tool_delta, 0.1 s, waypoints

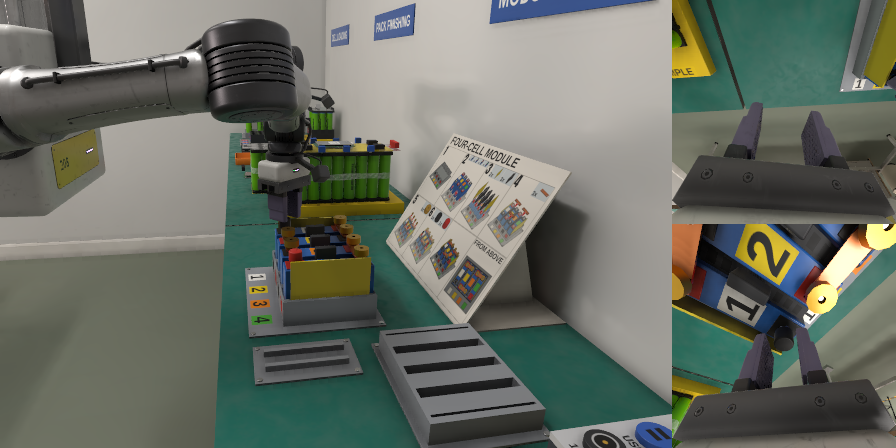R -93 276 892, -1 100 0, -57 0 -82, 29. L -115 174 1097, 0 100 0, -6 0 -100, 46. Base. Camera 1164, 1 32 95, 100 -2 0

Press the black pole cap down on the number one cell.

R500500495501501500500 L500500500500500499500 B500500500
